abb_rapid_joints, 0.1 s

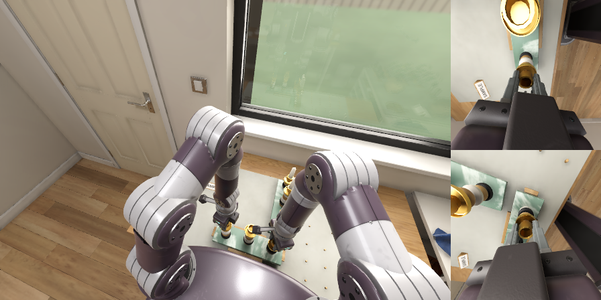R joints -25 19 46 115 48 0 38, 280 -86 134, 0 0 -100, -88 -48 1, 29. L joints -19 20 33 127 -87 0 2, 281 115 164, 0 1 -100, -97 25 1, 29. Torso joints 799. Base. Camera 16 28 894, 64 21 -74, 32 -95 0
T_ROB_R: MoveAbsJ [-24.8,18.5,46.4,115.3,47.9,0.0,38.4], vmax, fine, tool0;
T_ROB_R: g_MoveTo 28.8;
T_ROB_L: MoveAbsJ [-19.2,19.6,33.5,127.2,-87.5,0.4,2.4], vmax, fine, tool0;
T_ROB_L: g_MoveTo 28.8;
Set_torso [798.6];
Set_base [0.0,0.0,0.0];

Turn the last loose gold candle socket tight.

T_ROB_R: MoveAbsJ [-24.8,19.4,44.9,116.1,61.4,-0.5,52.0], vmax, fine, tool0;
T_ROB_R: g_MoveTo 16.8;
T_ROB_L: MoveAbsJ [-19.0,20.7,31.9,128.0,-100.6,0.0,-12.6], vmax, fine, tool0;
T_ROB_L: g_MoveTo 16.6;
Set_base [0.0,-0.1,0.0];
